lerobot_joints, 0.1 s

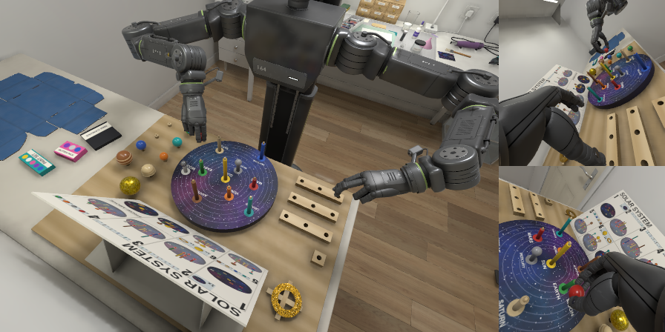R joints 73 51 -69 129 63 -74 40, 450 -99 991, -1 -1 -100, 81 59 -1, 17, tips 13 25 105, 17 56 106, 4 55 106, -8 34 55, -18 33 50. L joints 88 88 -90 102 139 -56 -67, 456 337 1010, 14 -29 -95, -42 85 -33, 74, tips 13 4 104, 20 -82 105, 5 -83 105, -9 -34 56, -18 -33 49. Torso joints 699. Base. Camera 847 221 1488, -57 -23 -79, -45 89 6
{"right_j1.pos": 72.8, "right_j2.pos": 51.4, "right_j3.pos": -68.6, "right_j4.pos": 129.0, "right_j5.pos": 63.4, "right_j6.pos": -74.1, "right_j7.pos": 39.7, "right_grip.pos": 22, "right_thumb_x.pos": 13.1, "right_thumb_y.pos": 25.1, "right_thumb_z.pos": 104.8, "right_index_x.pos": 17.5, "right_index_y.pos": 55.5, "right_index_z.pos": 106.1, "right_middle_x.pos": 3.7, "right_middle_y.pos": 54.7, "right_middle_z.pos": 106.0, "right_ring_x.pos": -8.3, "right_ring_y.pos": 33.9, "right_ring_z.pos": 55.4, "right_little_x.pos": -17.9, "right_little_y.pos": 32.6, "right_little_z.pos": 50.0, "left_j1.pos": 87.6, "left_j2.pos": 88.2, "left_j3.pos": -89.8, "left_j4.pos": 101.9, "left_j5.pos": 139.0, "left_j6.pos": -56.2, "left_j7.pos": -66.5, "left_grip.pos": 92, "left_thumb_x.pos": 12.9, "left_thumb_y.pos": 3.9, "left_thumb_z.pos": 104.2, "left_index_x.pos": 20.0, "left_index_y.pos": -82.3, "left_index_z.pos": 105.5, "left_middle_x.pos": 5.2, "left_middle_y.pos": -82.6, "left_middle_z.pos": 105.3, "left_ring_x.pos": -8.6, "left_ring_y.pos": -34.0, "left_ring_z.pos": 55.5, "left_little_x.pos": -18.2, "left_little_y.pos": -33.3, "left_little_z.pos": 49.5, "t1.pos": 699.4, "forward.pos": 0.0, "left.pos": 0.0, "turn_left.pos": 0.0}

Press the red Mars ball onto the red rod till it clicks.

{"right_j1.pos": 82.2, "right_j2.pos": 40.6, "right_j3.pos": -77.5, "right_j4.pos": 123.9, "right_j5.pos": 63.6, "right_j6.pos": -72.4, "right_j7.pos": 44.9, "right_grip.pos": 3, "right_thumb_x.pos": 12.6, "right_thumb_y.pos": 33.4, "right_thumb_z.pos": 102.8, "right_index_x.pos": 17.2, "right_index_y.pos": 53.2, "right_index_z.pos": 105.3, "right_middle_x.pos": 4.0, "right_middle_y.pos": 48.9, "right_middle_z.pos": 104.0, "right_ring_x.pos": -8.5, "right_ring_y.pos": 34.1, "right_ring_z.pos": 55.5, "right_little_x.pos": -17.9, "right_little_y.pos": 32.2, "right_little_z.pos": 50.8, "left_j1.pos": 87.5, "left_j2.pos": 88.2, "left_j3.pos": -89.9, "left_j4.pos": 101.9, "left_j5.pos": 139.2, "left_j6.pos": -56.0, "left_j7.pos": -66.8, "left_grip.pos": 92, "left_thumb_x.pos": 12.9, "left_thumb_y.pos": 4.0, "left_thumb_z.pos": 104.2, "left_index_x.pos": 20.5, "left_index_y.pos": -82.5, "left_index_z.pos": 105.6, "left_middle_x.pos": 5.1, "left_middle_y.pos": -83.5, "left_middle_z.pos": 105.2, "left_ring_x.pos": -8.7, "left_ring_y.pos": -34.1, "left_ring_z.pos": 54.7, "left_little_x.pos": -18.0, "left_little_y.pos": -33.3, "left_little_z.pos": 49.5, "t1.pos": 700.6, "forward.pos": 0.2, "left.pos": 0.0, "turn_left.pos": 0.0}
